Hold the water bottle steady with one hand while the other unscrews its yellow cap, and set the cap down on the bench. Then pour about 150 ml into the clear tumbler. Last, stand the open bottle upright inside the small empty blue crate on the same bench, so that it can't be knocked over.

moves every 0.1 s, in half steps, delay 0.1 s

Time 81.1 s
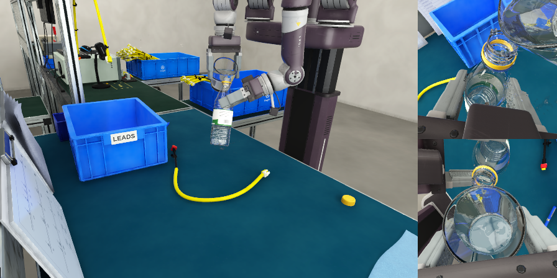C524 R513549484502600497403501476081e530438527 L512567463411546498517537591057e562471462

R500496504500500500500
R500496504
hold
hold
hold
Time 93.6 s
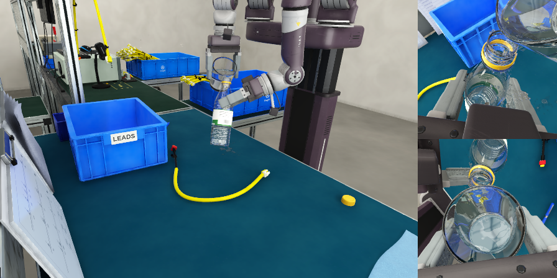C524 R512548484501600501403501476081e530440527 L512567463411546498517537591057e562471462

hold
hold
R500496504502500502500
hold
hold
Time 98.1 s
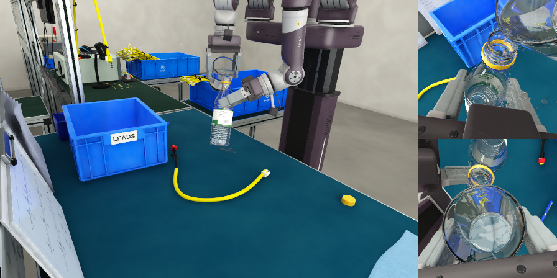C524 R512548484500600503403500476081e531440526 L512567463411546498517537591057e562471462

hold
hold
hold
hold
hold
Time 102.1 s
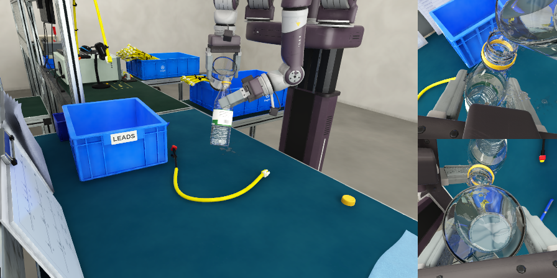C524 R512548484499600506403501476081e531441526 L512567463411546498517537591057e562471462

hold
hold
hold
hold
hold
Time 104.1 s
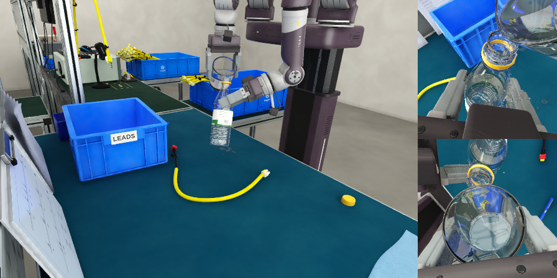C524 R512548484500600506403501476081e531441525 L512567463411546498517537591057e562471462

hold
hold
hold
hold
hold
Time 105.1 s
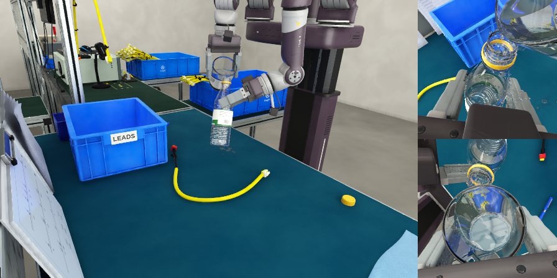C524 R512548484499600507403501476081e531441525 L512567463411546498517537591057e562471462

hold
hold
hold
hold
hold
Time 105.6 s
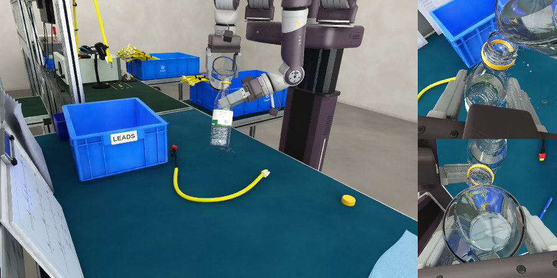C524 R512548484499600507403501476081e531441525 L512567463411546498517537591057e562471462

hold
hold
hold
hold
hold
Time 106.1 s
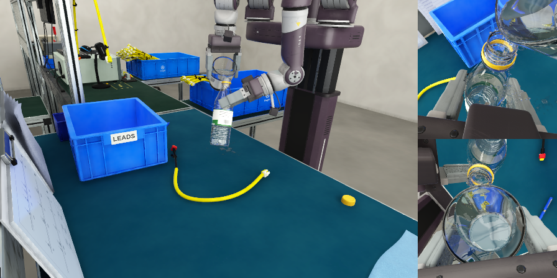C524 R512548484499600507403501476081e531441525 L512567463411546498517537591057e562471462

hold
hold
hold
hold
hold
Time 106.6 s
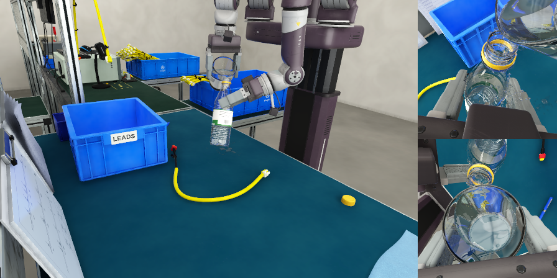C524 R512548484499600507403501476081e531441525 L512567463411546498517537591057e562471462

hold
hold
hold
hold
hold
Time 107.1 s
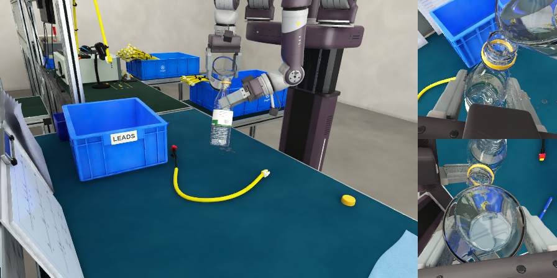C524 R512548484499600507403501476081e531441525 L512567463411546498517537591057e562471462

hold
hold
hold
hold
hold
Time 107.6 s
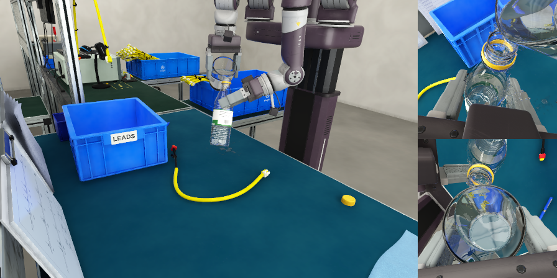C524 R512548484499600507403501476081e531441525 L512567463411546498517537591057e562471462

hold
hold
hold
hold
hold
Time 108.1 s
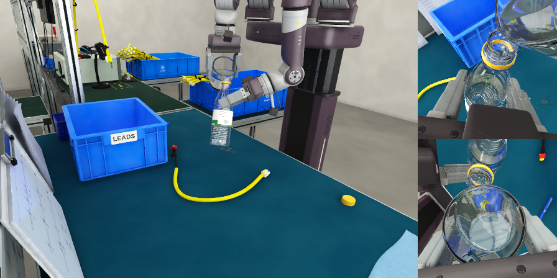C524 R512548484499600507403501476081e531441525 L512567463411546498517537591057e562471462

hold
hold
hold
hold
hold
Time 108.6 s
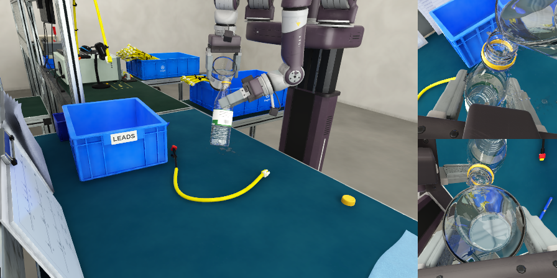C524 R512548484499600507403501476081e531441525 L512567463411546498517537591057e562471462

hold
hold
hold
hold
hold
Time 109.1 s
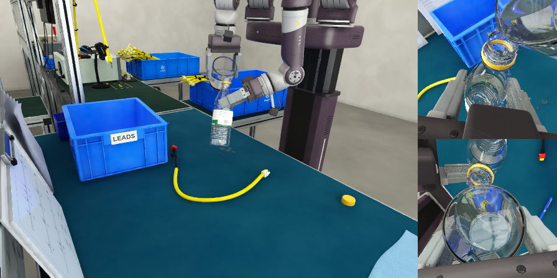C524 R512548484499600507403501476081e531441525 L512567463411546498517537591057e562471462

hold
hold
hold
hold
hold
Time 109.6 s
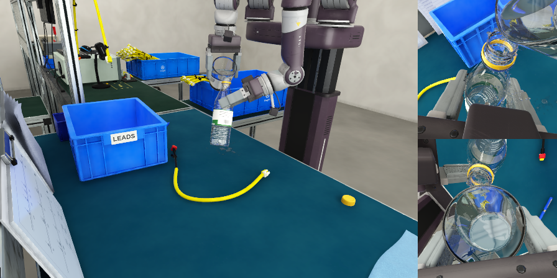C524 R512548484499600507403501476081e531441525 L512567463411546498517537591057e562471462

hold
hold
hold
hold
hold
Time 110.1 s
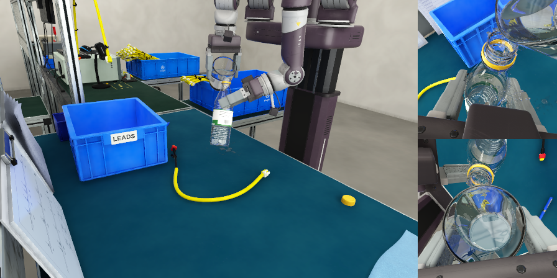C524 R512548484499600507403501476081e531441525 L512567463411546498517537591057e562471462

hold
hold
hold
hold
hold
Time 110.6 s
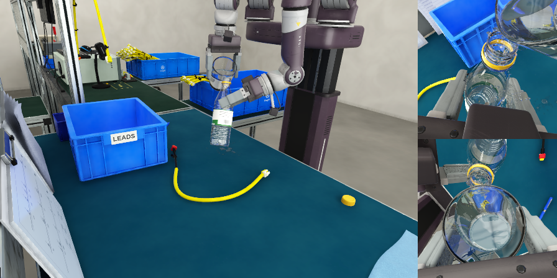C524 R512548484499600507403501476081e531441525 L512567463411546498517537591057e562471462

hold
R502496502498500500500
R502494502496500498500
R500492502494500498500
R500494502494500498500
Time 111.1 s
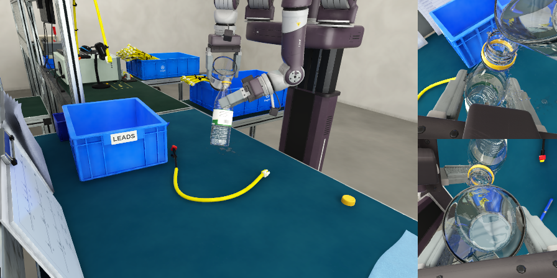C524 R512548484500600505403501476081e531441526 L512567463411546498517537591057e562471462

R502494504496500500500
hold
R500494504500500500500
hold
hold
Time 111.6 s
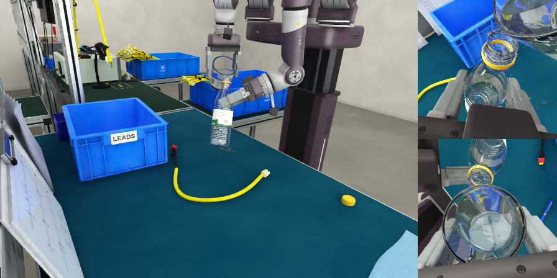C524 R512548484500600503403501476081e531440526 L512567463411546498517537591057e562471462

hold
hold
hold
R502496502
hold
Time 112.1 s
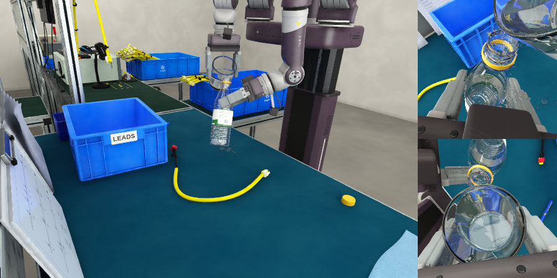C524 R512548484500600503403501476081e531440526 L512567463411546498517537591057e562471462

hold
hold
hold
hold
hold
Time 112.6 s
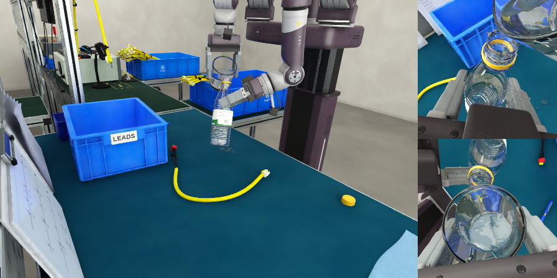C524 R512548484500600503403501476081e531440526 L512567463411546498517537591057e562471462

hold
hold
hold
hold
hold
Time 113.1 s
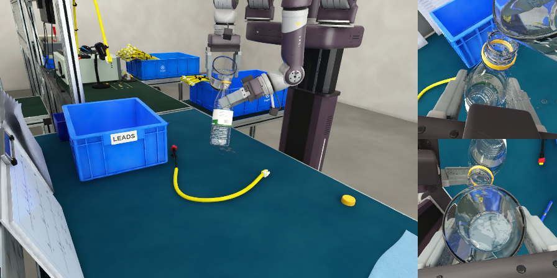C524 R512548484500600503403501476081e531440526 L512567463411546498517537591057e562471462

hold
hold
hold
hold
hold
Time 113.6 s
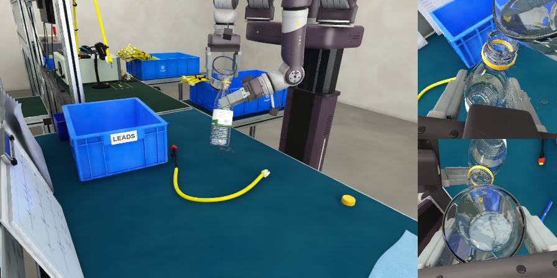C524 R512548484500600503403501476081e531440526 L512567463411546498517537591057e562471462

hold
hold
hold
hold
hold
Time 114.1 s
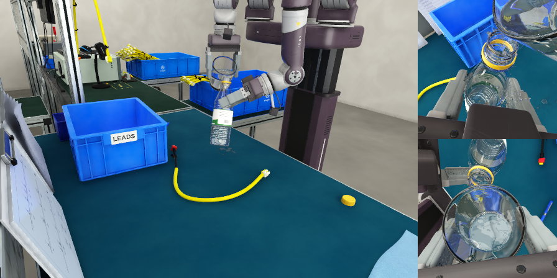C524 R512548484500600503403501476081e531440526 L512567463411546498517537591057e562471462

hold
hold
hold
R502494504502500500500
R502494502
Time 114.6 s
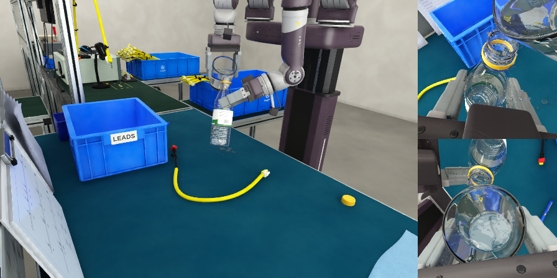C524 R512548484500600503403501476081e531440526 L512567463411546498517537591057e562471462

R502494502504500502500
hold
R500494504504500502500
hold
R500496504502500500500
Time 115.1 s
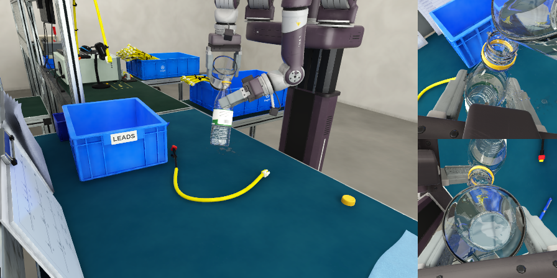C524 R512547484499600507403500476081e531441525 L512567463411546498517537591057e562471462

R502496504502500500500
hold
hold
hold
hold
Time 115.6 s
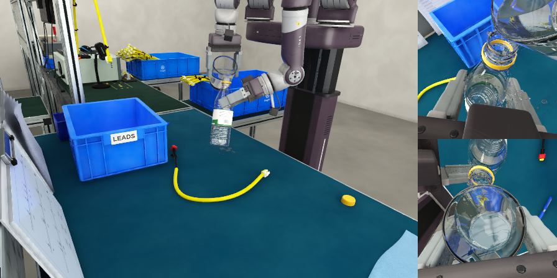C524 R512547484499600508403501476081e531441525 L512567463411546498517537591057e562471462

R500494504
hold
R500496504502500500500
hold
hold
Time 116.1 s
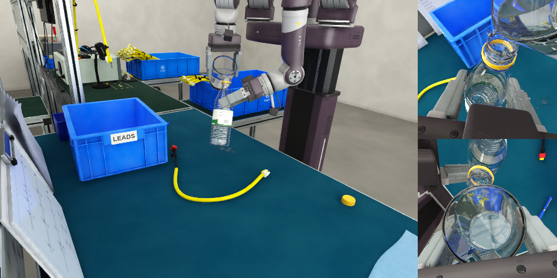C524 R512547484499600509403501476081e531441525 L512567463411546498517537591057e562471462

hold
hold
hold
hold
hold
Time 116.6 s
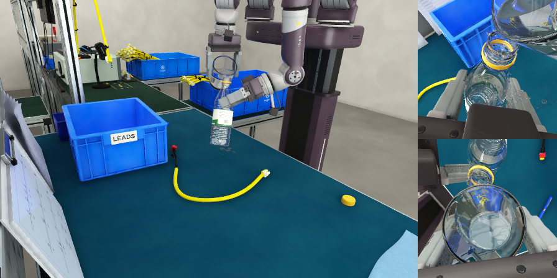C524 R512547484499600509403501476081e531441525 L512567463411546498517537591057e562471462

hold
hold
hold
hold
hold
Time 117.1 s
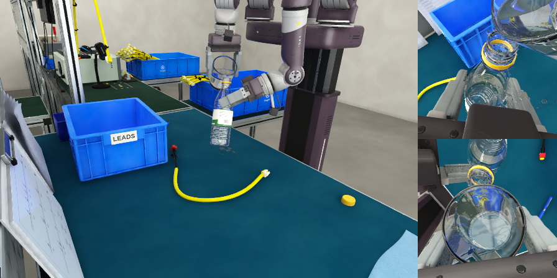C524 R512547484499600509403501476081e531441525 L512567463411546498517537591057e562471462

hold
R502494504502500502500
hold
hold
hold
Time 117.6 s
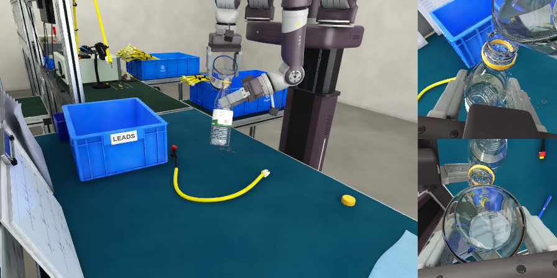C524 R512547484498600510403501476081e532442525 L512567463411546498517537591057e562471462

hold
hold
hold
hold
hold
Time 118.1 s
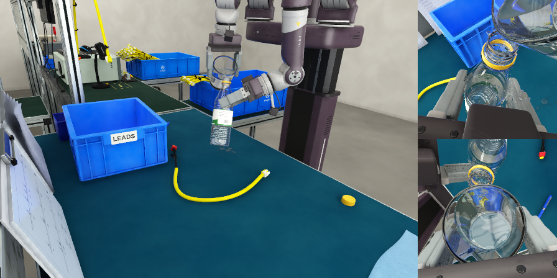C524 R512547484498600510403501476081e532442525 L512567463411546498517537591057e562471462

hold
hold
hold
hold
hold
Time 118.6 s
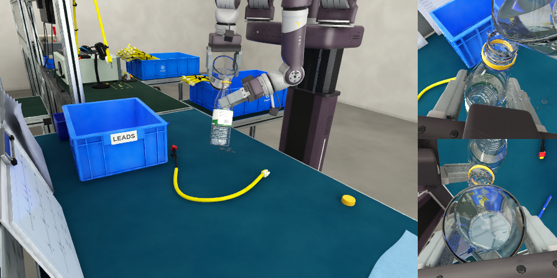C524 R512547484498600509403501476081e532442525 L512567463411546498517537591057e562471462

hold
hold
hold
hold
hold
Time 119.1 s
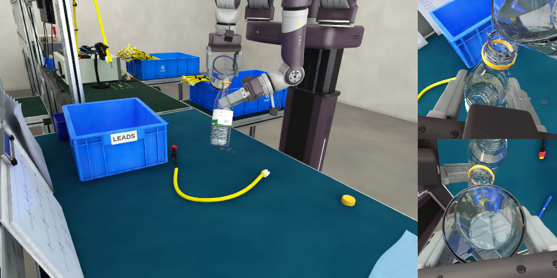C524 R512547484498600509403501476081e532442525 L512567463411546498517537591057e562471462

hold
hold
hold
R500494504502500500500
hold
